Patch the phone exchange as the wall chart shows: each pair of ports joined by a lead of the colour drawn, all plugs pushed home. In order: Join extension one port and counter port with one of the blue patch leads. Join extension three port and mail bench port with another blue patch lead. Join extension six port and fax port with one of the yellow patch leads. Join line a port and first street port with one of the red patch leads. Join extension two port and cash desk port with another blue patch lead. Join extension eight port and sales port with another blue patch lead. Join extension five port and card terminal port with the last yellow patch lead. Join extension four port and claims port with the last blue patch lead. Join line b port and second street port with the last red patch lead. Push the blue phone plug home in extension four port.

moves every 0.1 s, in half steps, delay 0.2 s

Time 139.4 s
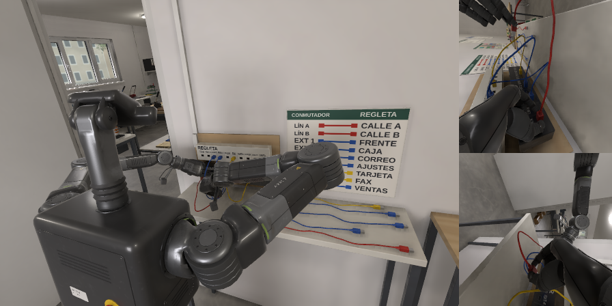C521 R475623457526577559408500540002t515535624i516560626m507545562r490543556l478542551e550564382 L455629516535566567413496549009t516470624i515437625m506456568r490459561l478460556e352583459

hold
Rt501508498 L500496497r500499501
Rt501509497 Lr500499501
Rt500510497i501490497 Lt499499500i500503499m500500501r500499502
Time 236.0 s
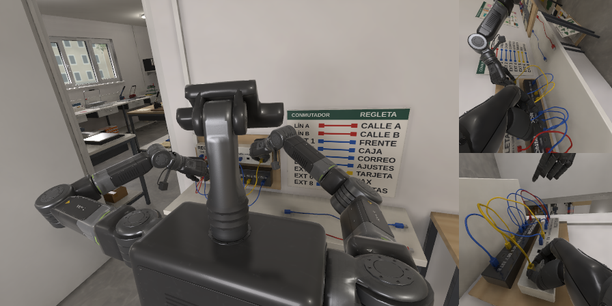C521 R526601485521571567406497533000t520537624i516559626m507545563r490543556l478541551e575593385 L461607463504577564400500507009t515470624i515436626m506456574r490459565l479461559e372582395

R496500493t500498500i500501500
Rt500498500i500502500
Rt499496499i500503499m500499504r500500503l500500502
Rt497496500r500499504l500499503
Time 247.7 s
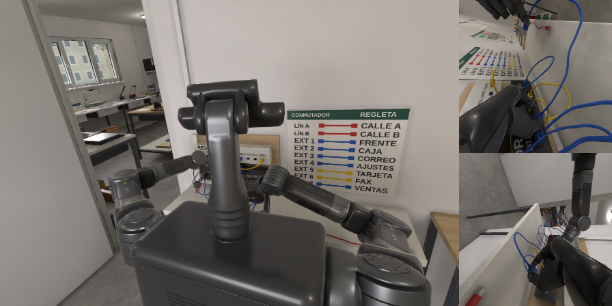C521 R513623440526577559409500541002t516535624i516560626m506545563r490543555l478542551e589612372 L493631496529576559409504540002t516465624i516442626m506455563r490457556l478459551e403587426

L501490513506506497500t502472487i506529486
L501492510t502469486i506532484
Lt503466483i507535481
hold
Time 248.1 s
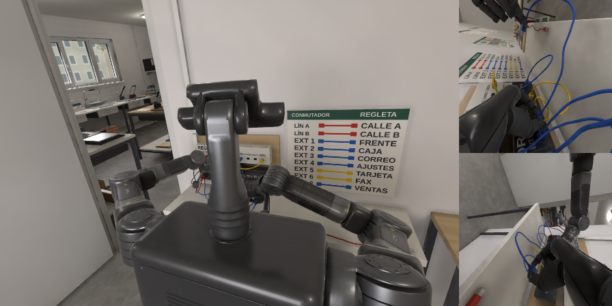C521 R513623440526577559409500541002t516535624i516560626m506545563r490543555l478542551e589612372 L493630497534573560411504545001t517464624i516441626m506455563r490457556l478459551e404589426

hold
hold
hold
L504496507504498499500
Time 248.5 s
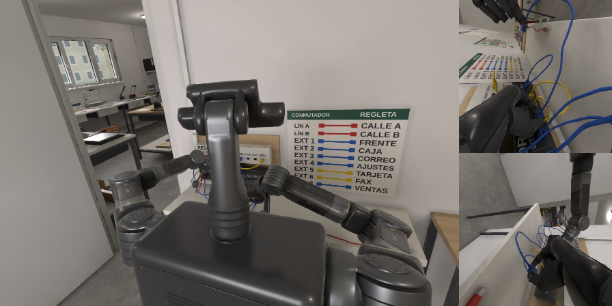C521 R513623440526577559409500541002t516535624i516560626m506545563r490543555l478542551e589612372 L493630497534573560411504546001t517464624i516441626m506455563r490457556l478459551e404589426

L504496510509498497500
L505498514511498495500
L507498519511500495500
L508500523510500496500
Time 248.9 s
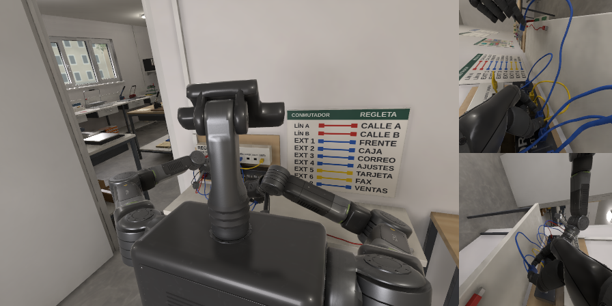C521 R513623440526577559409500541002t516535624i516560626m506545563r490543555l478542551e589612372 L493630497535570562411504545001t517463624i516441626m506455563r490457556l478459551e404589426

L508500526
L507500521503498497500
hold
hold
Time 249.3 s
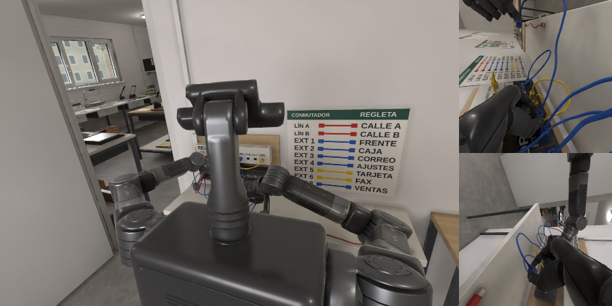C521 R513623440526577559409500541002t516535624i516560626m506545563r490543555l478542551e589612372 L494629499537567565411504546000t518463624i516441626m506455563r490457556l478459551e404591426

hold
L505500511t501470486i506533483m500500501
L504500504t499484494i503519492m500500503r500502504l500501501
L503498497t497500499i500502498m500503507r500504505l501502506
L502498493t497506500i499496499m500501509r500502505l500502505
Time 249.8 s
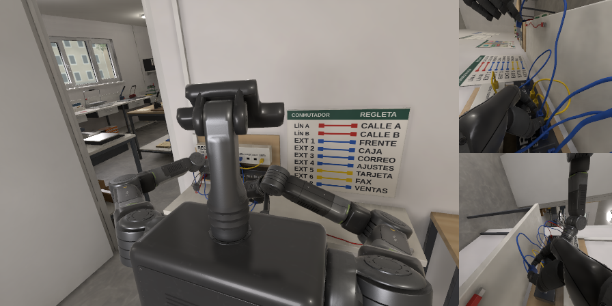C521 R513623440526577559409500541002t516535624i516560626m506545563r490543555l478542551e589612372 L494629499537566565411504546000t518463624i516441626m506455563r490457556l478459551e404591425

L502498493t497507501i499495500m500501507r500501504l500501504
Lt498506501i499495500m500499505l500500503
Lt498506501r500500503l501500504
Lr500500503l501500504
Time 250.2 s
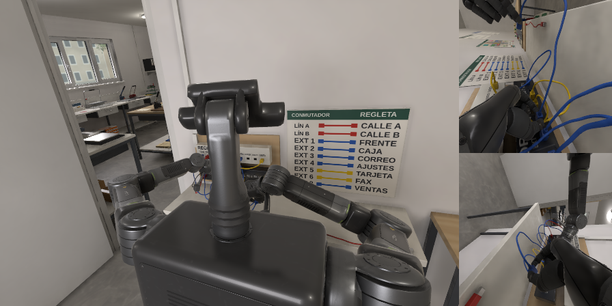C521 R513623441526577559409500541002t516535624i516560626m506545563r490543555l478542551e589612372 L494629498537566566411504545004t516467624i516439625m507457572r490460562l478461556e402591425

Li499495501l501500505
Lt499506501
Lr500500501l500500501
Lt500506501l500500499
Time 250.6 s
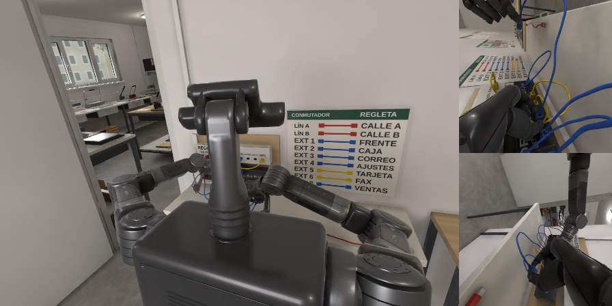C521 R513623441526577559409500541002t516535624i516560626m506545563r490543555l478542551e589612372 L494629498537566566411504545007t514469624i515438625m507456574r490460565l479461561e402591425

Ll500500498
L500494497i499496501l500500498
L500490494t501506501e497488500
L495480486i499496501l500500499
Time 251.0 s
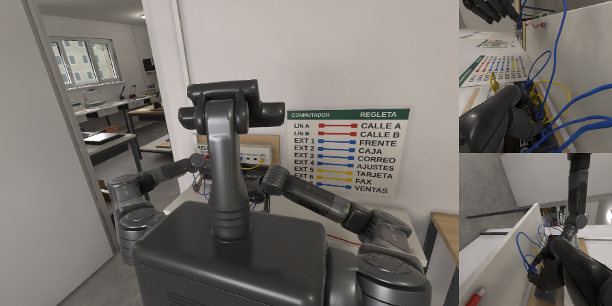C521 R513623440526577559409500541002t516535624i516560626m506545563r490543555l478542551e589612372 L494629498537566566411504545008t514469624i515437625m507456574r490460566l479461561e402591425

L486466474
L474456458t501502500i500499500
R500496497 L460452441t500498500i500503500
R497484503 L447452429499496501500t500496499i500503499
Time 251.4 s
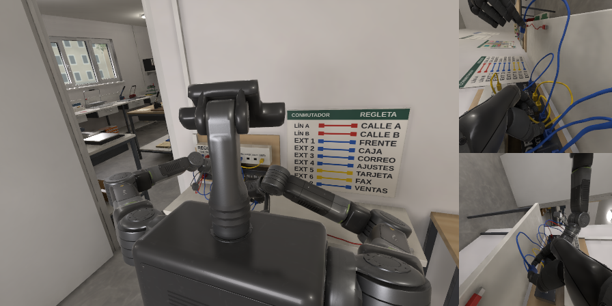C521 R513623441526577559409500541002t516535624i516560626m506545563r490543555l478542551e589612372 L493626496536566566411504545015t515474625i515433626m507456575r490460566l479461560e399588423

R495464513t502509497 L434454428496488504500
R491438528 L421458432491478505500t500497500
R489416541 L414464438489470505500
R485400548t501510497 L411466444487466507500t500499500
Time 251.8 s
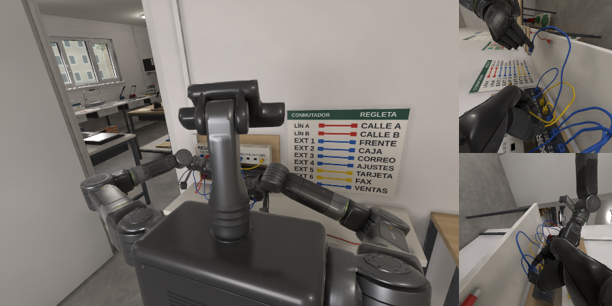C521 R513621441526577559409500541002t516535624i516560626m506545563r490543555l478542551e588610374 L484618485535566566410504543011t515472624i515436626m507456575r490460566l479461560e386584413

R485396551i501489496 L408466447486464508500
R489412555500500500500t501512496i502487495 L421470454487468507500
R499442559t501515495i502484494 L441476465490474504500
R511476567499500501500t501518493i503482493 L465484478494484503500
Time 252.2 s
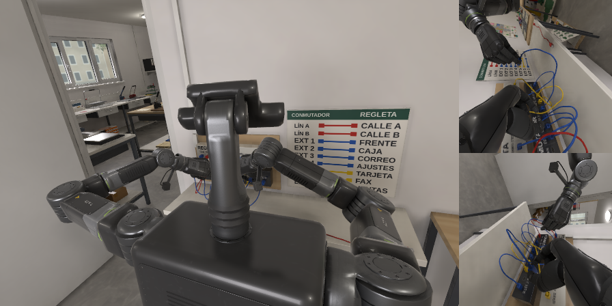C521 R510602452526577558409500541002t517535624i516560626m506545563r490543555l478542551e581597382 L463610472515573566402502520009t515470624i515436625m507456575r490460566l479461560e374582398

R522506573496500501500t502522491i504478491 L486492491497494503500
R529524577t502525489i504475489e483484508
R528530576497498503500t503526489i505474488e487472507 L503498497
R525524564t502525489e490464507
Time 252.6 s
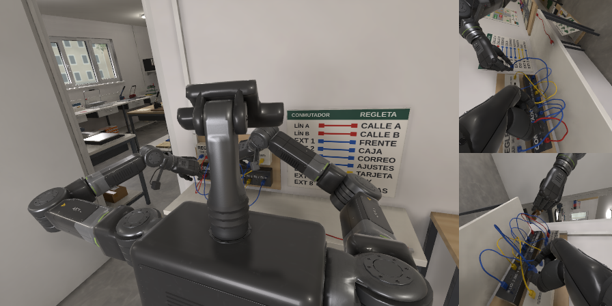C521 R511596465526578557409501541001t516536623i516559625m506545563r490543555l478542551e574591385 L453607467505576564400500507009t515470624i515436625m507456575r490460566l479461560e370582390

R519516549499500501500t503524490e486470505
R512510530t503523490i504475489e489476505
R505504514t503520492i504479491e491486503
R504500504501500501500t502512496i502487495m500501499e499490501
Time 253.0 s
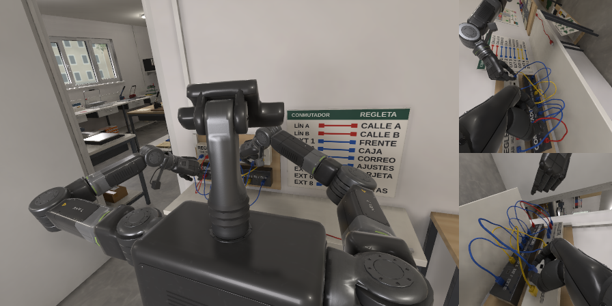C521 R515601478525580555408501540001t515536623i516559625m506545563r490543555l478542551e572585386 L454608467505577564400500507009t515470624i515436625m507456575r490460566l479461560e370582390

Rt502508498i500490497
L501498499
R500496497i501490497 L501496499
Rm500500501
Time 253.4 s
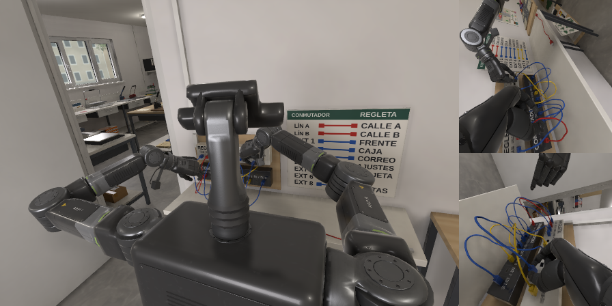C521 R516602481525580555409500540002t515536623i517560625m506545562r490543555l478542551e571582387 L453607467505577564400500508009t515470624i515436625m507456575r490460566l479461560e370582390

hold
hold
R501498501501498501500t501514495i502487495r500500501
R500496506t501515495i502486495e493492501
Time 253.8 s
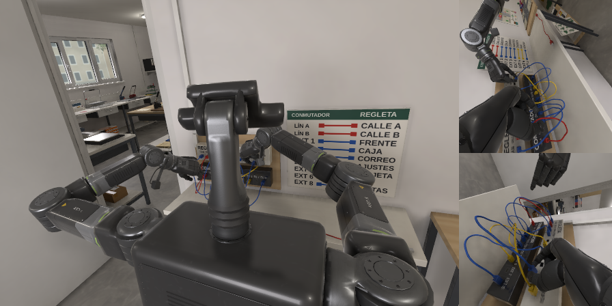C521 R516602481525580555409500540003t516535624i516559626m507545562r490543555l478542551e571582387 L454607467505577564400500508009t515470624i515436625m507456575r490460566l479461560e370582391

R501498510501498501500t502516495i503485495e491486503
R500496511501498501500e489486503
R501500513r500500499e487490504
R501498510i502484494e487488504
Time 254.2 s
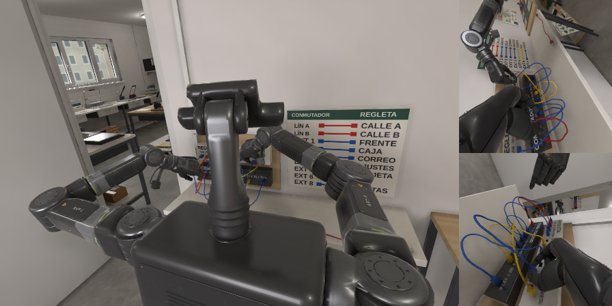C521 R516602483523580556408499539002t516535624i516559625m507546563r490543556l478542551e571581387 L454607467505577564400500508009t515470624i515436625m507456575r490460566l479461560e370582391

R503500509501498501500e491490503
R505496509503496500500e493490501
R511496509504494499500t500518493i502481493e499492499
R515494507506494497500t499522491i503478491e504492499
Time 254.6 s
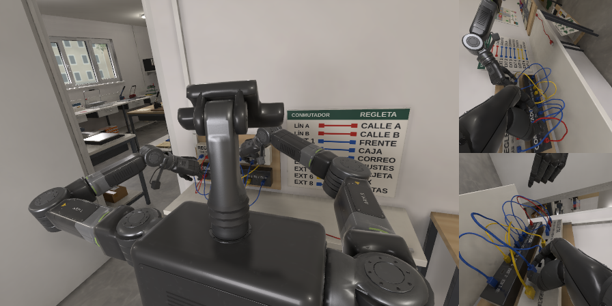C521 R516602485522580556407498538002t518535624i516559626m507546563r490543556l478542551e569579387 L453607467505577564400500508009t515470624i515436625m507456575r490460566l479461560e370582391

R518496508506494497500t499525489i505475489e507492499
R513498505506494497500t500527487i506472486e507494496
Rt501529485i506470484
Rt501529485i506469484
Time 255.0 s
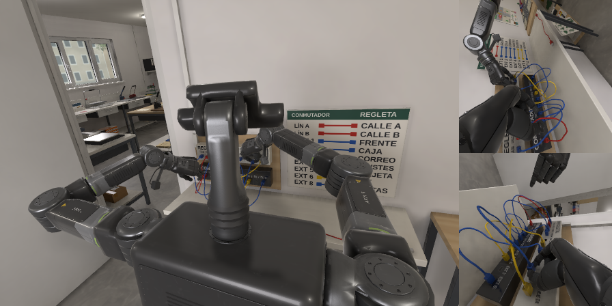C521 R517602487520578560406499533000t518538623i516558625m507546563r490543556l478542551e570577387 L453607467505577564400500508009t515470624i515436625m507456575r490460566l479461560e370582391

hold
hold
hold
Rt503527486i506467482
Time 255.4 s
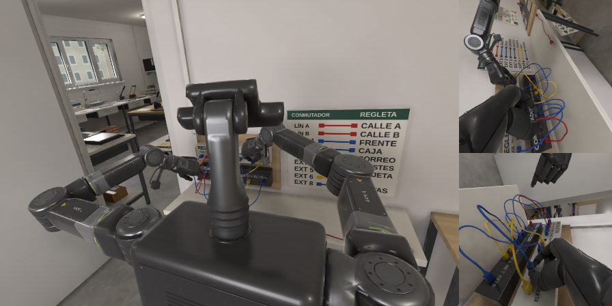C521 R517601487520577561405499532000t516539622i516558625m507546563r490543556l478542551e571576387 L453607467505577564400500508009t515470624i515436625m507456575r490460566l479461560e370582391

hold
hold
hold
R507498504504500499500
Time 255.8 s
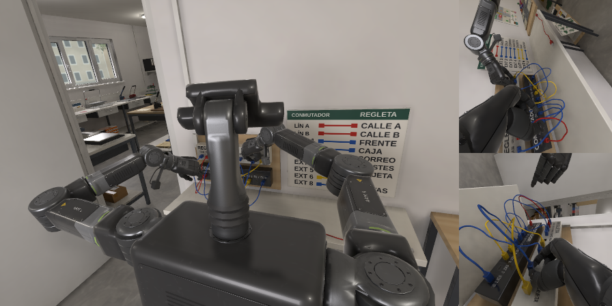C521 R517601487520577561405499532000t516539622i516559626m507546563r490543556l478542551e571576387 L453607467505577564400500508009t515470624i515436625m507456575r490460566l479461560e370582391

R508498506509500497500e504494499
R511500509511502497500e507490499
R515500513513502496500e506490500
R519504517510502496500
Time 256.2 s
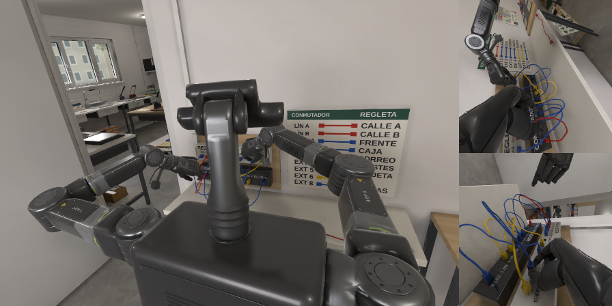C521 R517601487520575563405499532000t517539622i516559626m507546563r490543556l478542551e571576386 L453607467505577564400500508009t515470624i515436625m507456575r490460566l479461560e370582391

R522504520
R517504515
hold
hold
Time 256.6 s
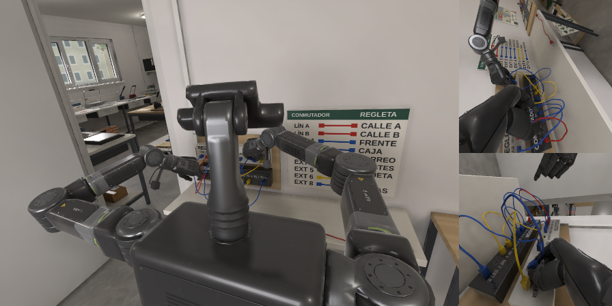C521 R519601490522571567405498533000t518539622i516557625m507546563r490543556l478542551e572575386 L453607467505577564400500508009t515470624i515436625m507456575r490460566l479461560e370582391

Rt500526487
hold
hold
hold
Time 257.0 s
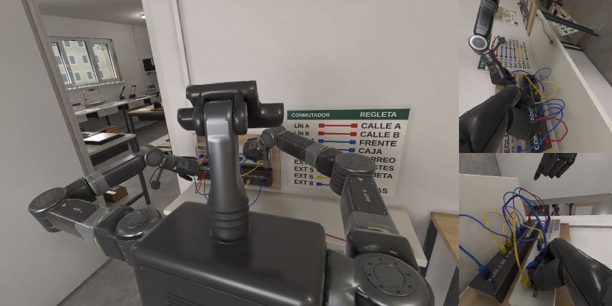C521 R519601490522571567405499532000t518540622i516557625m507546563r490543556l478542551e572575386 L453607467505577564400500508009t515470624i515436625m507456575r490460566l479461560e370582391

hold
hold
hold
hold
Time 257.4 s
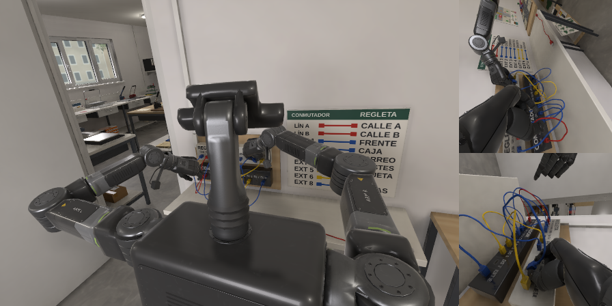C521 R519601490522571567405499533000t518538623i516557625m507546563r490543556l478542551e572575386 L453607467505577564400500508009t515470624i515436625m507456575r490460566l479461560e370582391

Rt502525488i505474485
Rt502524488
Rt497496503i499503502m500498512r500497510l501497509
Rt497497503i499501502
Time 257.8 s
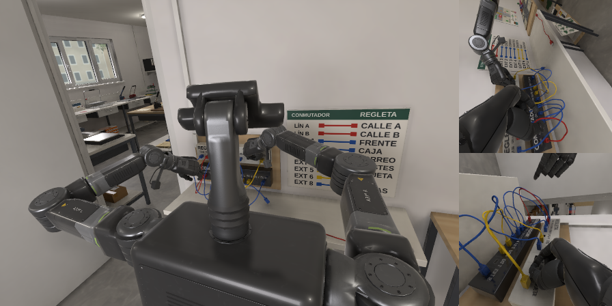C521 R520601490522571567406499533000t518544621i517552624m507546563r490543556l478542551e572575386 L454607467505577564400500508009t515470624i515436625m507456575r490460566l479461560e370582391

Rt497498503i500499501r500498509
Rt497500502i500496500
Rt499507498i502488496m500500499r500501500l500500499
Rt500521490i505474488m500500497r500500497l500500498
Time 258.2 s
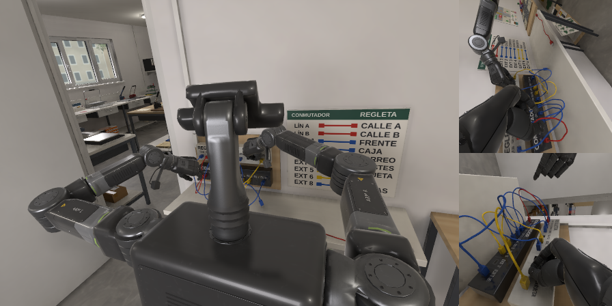C521 R519601490522571567406498533000t518543624i516554626m507543574r490540566l479539559e572575386 L453607467505577564400500508009t515470624i515436625m507456575r490460566l479461560e370582391

Rt502532482i508463479l501500497
Rt501530483i507466480m500500498r500500498
R503498497t499517491i504478489r500501500l501500500
R497492489t497496499i501499497m500500502r500500502l500500502
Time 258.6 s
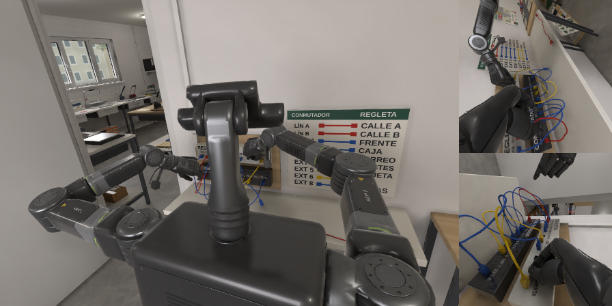C521 R520601490522571567406499533000t519545623i516553626m507544572r490540564l479539558e572575386 L453607467505577564400500508009t515470624i515436625m507456575r490460566l479461560e370582391

R491484473t496485501i498511499m500500503
R483476456t497486501r500500502
R472468438i498510501l500500501
R461468430500502500500
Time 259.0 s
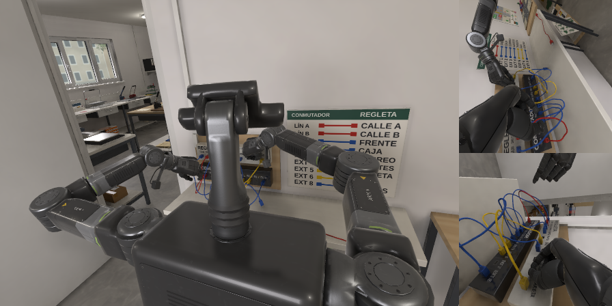C521 R519599487522571567406499533000t516537623i516557624m507543574r490540565l479539559e574574385 L454608467505577564400500508009t515470624i515436625m507456575r490460566l479461560e370582391

R456474431497510503500e509464489
R459486442493522510500e493462496
R466502461488538517500e474472505
R469514477484550521500
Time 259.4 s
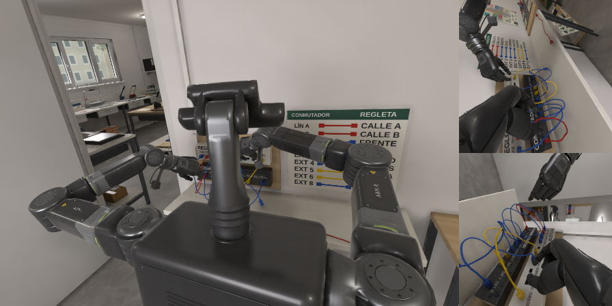C521 R511594474524572565407498537009t515530624i515564625m507544574r490540566l479539559e579568383 L454607467505577564400500508009t515470624i515436625m507456575r490460566l479461560e370582391

R472518482482558525500
R474520484482562525500
R475518485482562525500
R475518485482560525500
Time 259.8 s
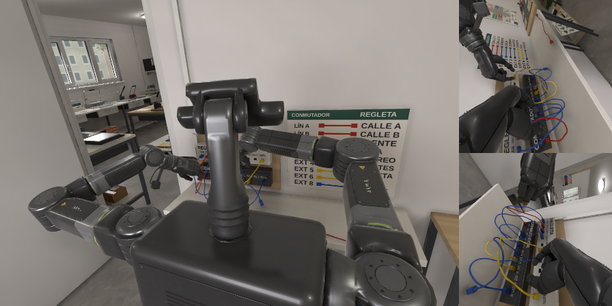C521 R505598469533582547427491568010t515529624i515564625m507544574r490540566l479539559e572565384 L453607467505577564400500508009t515470624i515436625m507456575r490460566l479461560e370581390

R476520487482560525500
R478520485484560524500e430498514
R478520485482560522500
R479518487482556522500
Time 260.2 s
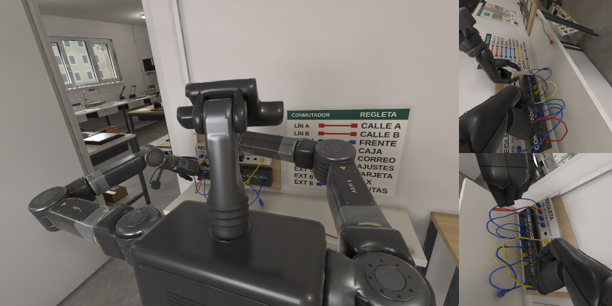C521 R500603466532592521463491593010t515529624i515564625m507544574r490540566l479539559e561565388 L453607467505577564400500508009t515470624i515436625m507456575r490460566l479461560e370581391

R483514488487546518500
R490510490493532513500
hold
R502500496499504501500
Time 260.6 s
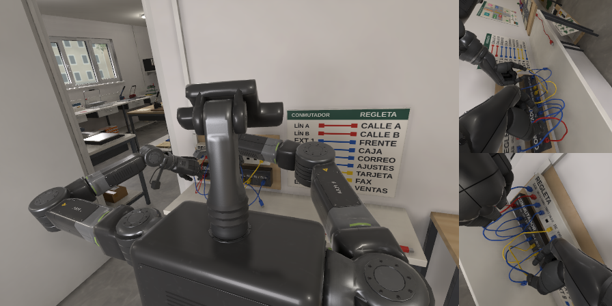C521 R495607463523597501500499600010t515529624i515564625m507544574r490540566l479539559e549566389 L453607467505577564400500508009t515470624i515436625m507456575r490460566l479461560e370582391

hold
R500498497
hold
R500504497
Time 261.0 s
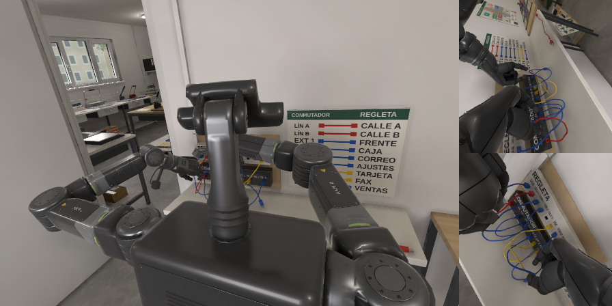C521 R495607462521598499504500600010t515529624i515564625m507544574r490540566l479539559e547567389 L454607467505577564400500508009t515470624i515436625m507456575r490460566l479461560e370582391

R501512499
R501526499
R501534501
R500536500
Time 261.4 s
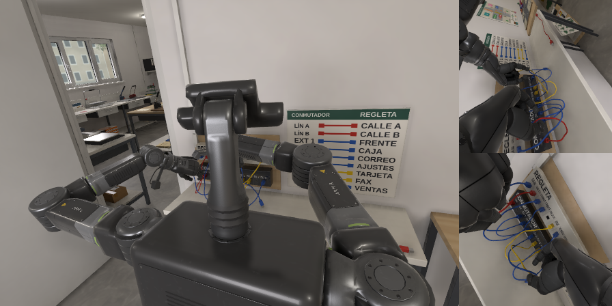C521 R495608462521598499503500600010t515529624i515564625m507544574r490540566l479539559e547568389 L453607467505577564400500508009t515470624i515436625m507456575r490460566l479461560e370582391

R500530500501500501500
R501518499
hold
hold
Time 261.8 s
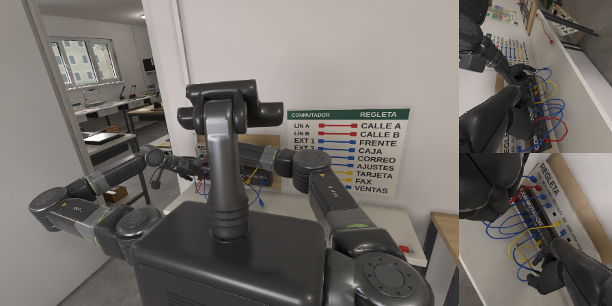C521 R494616463521598500503500600010t515529624i515564625m507544574r490540566l479539559e547572390 L453607467505577564400500508009t515470624i515436625m507456575r490460566l479461560e370582391

R500498497
hold
Rt500503500i501497500
Rt500504500i501496500
Rt500504500
Rt500504500i500496500
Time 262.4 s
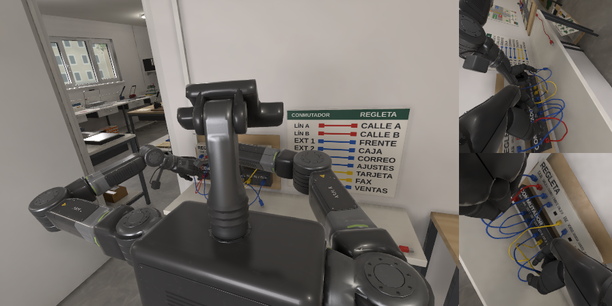C521 R494617463521598500503500600008t515531624i516563625m507544574r490540566l479539559e548572390 L453607467505577564400500508009t515470624i515436625m507456575r490460566l479461560e370582391

Rt500503500i500496500
Rt500503500i500496500
Rt499503500i500496500
Rt499503500i500496500
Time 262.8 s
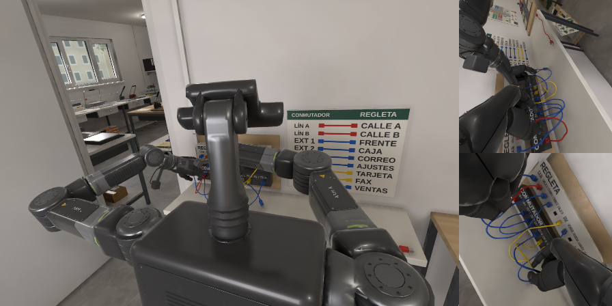C521 R494617463521598500503500600001t515535624i516558625m507544574r490540566l479539559e548572390 L453607467505577564400500508009t515470624i515436625m507456575r490460566l479461560e370582391

Rt500504500i501495500
Rt500504500i500495500
Rt500504500i501495499
Rt500504500i501495499
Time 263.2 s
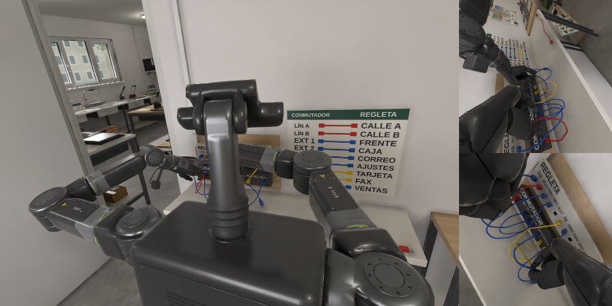C521 R494617463521598500503500600000t515539624i516553626m507544574r490540566l479539559e548572390 L453607467505577564400500508009t515470624i515436625m507456575r490460566l479461560e370582391

Rt500505500i501495499
Rt500506500
R500496494t500507499
R497494489t501506498
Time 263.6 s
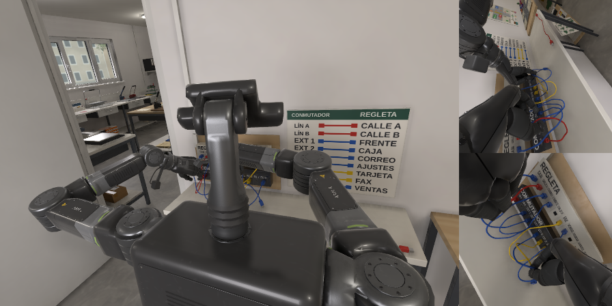C521 R494617463521598500503500600000t515540625i517552626m507544574r490540566l479539559e548572390 L453607467505577564400500508009t515470624i515436625m507456575r490460566l479461560e370582391

R495492483t501510496i501492497m500500498r500500499l500500499
R491488476t502514495i502488495m500500497r500500497l501500497
R488486470t502516495i502487495m500500497e500484497
R485486467m500500497r500500497
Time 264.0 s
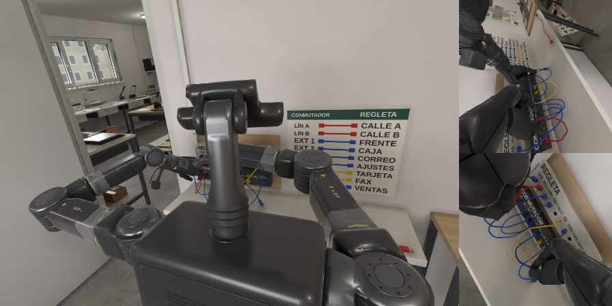C521 R494616461521598500503500600000t514540625i517550625m507544574r490540566l479539559e548572390 L454607467505577564400500508009t515470624i515436625m507456575r490460566l479461560e370582391

R488486467t502517495m500500497r500500497l501500497
R487486469i502488495m500500497
R488486470m500500497r500500497
R489488474m500500497r500500497l500500498
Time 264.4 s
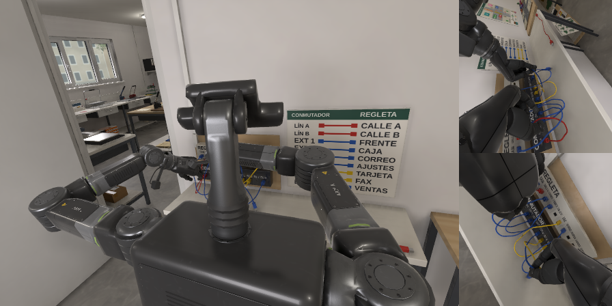C521 R491614456521598500503499600000t514540626i517549625m507544570r490540562l479539556e549569390 L453607467505577564400500508009t515470624i515436625m507456575r490460566l479461560e370582391

R493490479m500500497
R496492484i503485494m500500497r500501498l500501498
Rm500500497
Rm500501498r499501498l500501499
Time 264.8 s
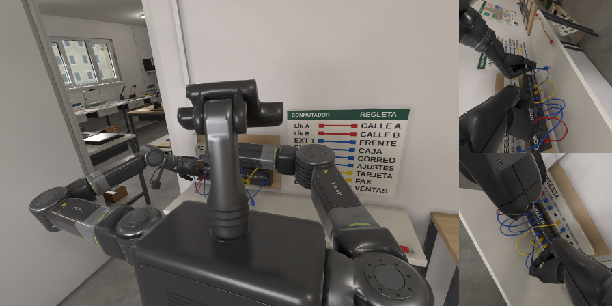C521 R489612451521598500504500600000t514543625i516552626m507544566r491540559l479539553e549568389 L453608467505577564400500508009t515470624i515436625m507456575r490460566l479461560e370582391

Rr499501499l500501499
R497496494500498500500t501506498i498488496m500501499
Rt501498500i500502501r500501499
R499496493
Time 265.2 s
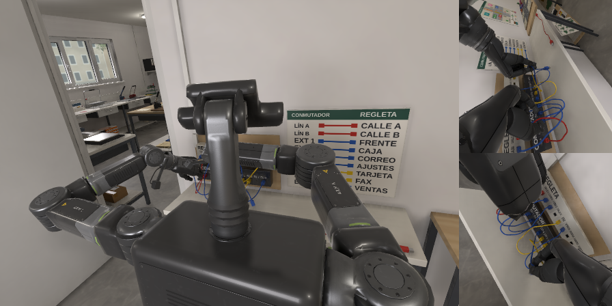C521 R489612451521598499504500600000t515545625i521553626m507545563r490541557l479540552e549568389 L454608467505577564400500508009t515470624i515436625m507456575r490460566l479461560e370582391

Ri501502501
Rt500498500i501502501
Rt500498500i501502501
Ri501502500
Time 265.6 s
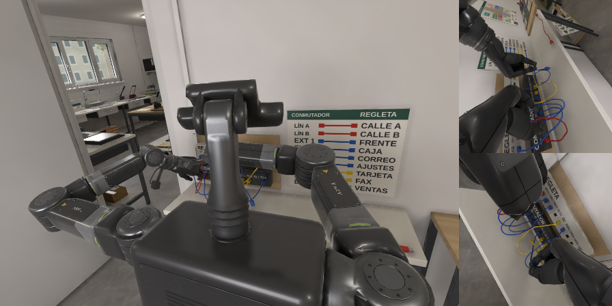C521 R489612451521598499503500600000t516543625i520558628m507545563r490542556l479541551e549568389 L453607467505577564400500508009t515470624i515436625m507456575r490460566l479461560e370582391

Rt500498499i501502500
Ri501500500
Rt500498499i500496499
Rt500496500
